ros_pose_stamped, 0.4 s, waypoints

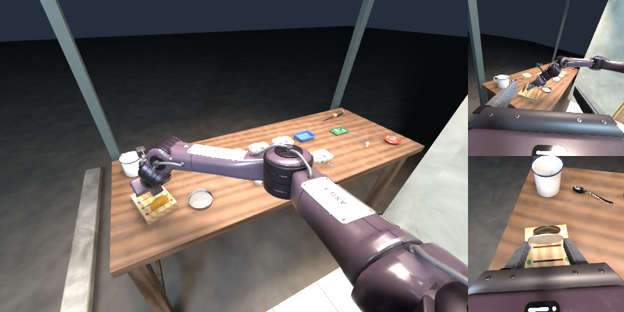R 716 22 81, 61 19 -77, 30 -95 0, 67. L 478 331 321, 46 -88 -7, -87 -47 13, 110. Camera 135 -34 597, 72 -34 -60, -42 -91 0
right_pose: {position: {x: 0.7160, y: 0.0221, z: 0.0813}, orientation: {x: -0.930, y: -0.143, z: -0.335, w: 0.052}}
right_gripper: {position: 0.0668}
left_pose: {position: {x: 0.4776, y: 0.3313, z: 0.3209}, orientation: {x: 0.649, y: -0.337, z: 0.559, w: 0.391}}
left_gripper: {position: 0.1100}

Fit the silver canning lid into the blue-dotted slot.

right_pose: {position: {x: 0.7149, y: 0.0221, z: 0.0795}, orientation: {x: -0.930, y: -0.143, z: -0.335, w: 0.052}}
right_gripper: {position: 0.0629}
left_pose: {position: {x: 0.4776, y: 0.3314, z: 0.3208}, orientation: {x: 0.649, y: -0.338, z: 0.559, w: 0.390}}
